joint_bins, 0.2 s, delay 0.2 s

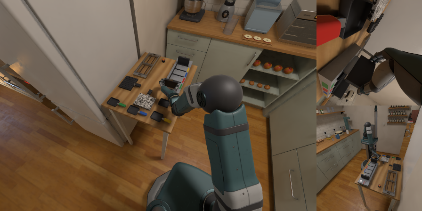R joints -47 44 114 -61 -84, 533 457 93, 97 16 -16, -16 99 0, 83, tips 10 0 124, 21 97 125, 4 99 125. Torso joints 639. Base. Head 33 56. Camera -2 211 698, 47 30 -83, 54 -84 0

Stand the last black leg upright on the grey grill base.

128 132 126 125 128 181 128 128 128 128 128 128 128 128 128 128 128 128 128 128 128
